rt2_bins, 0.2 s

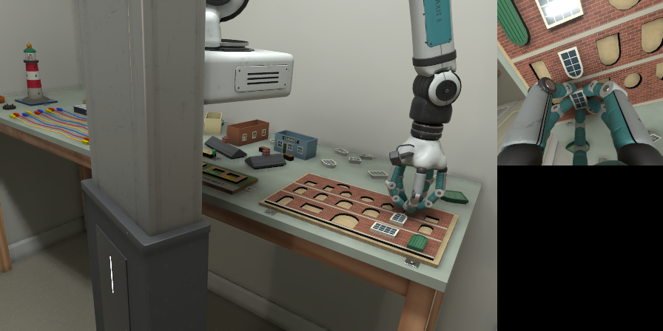R 415 -260 889, 0 0 -100, 83 56 -1, 33, tips 0 -25 146, 20 -6 146, 13 17 146, -16 21 146, -19 -6 146. Base. Camera -372 -625 1244, 61 71 -35, 77 -63 6

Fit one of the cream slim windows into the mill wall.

0 128 129 128 128 128 128 226 128 128 128 128 128 128 128 128 128 128 128 128 128 128 128 128 128 128
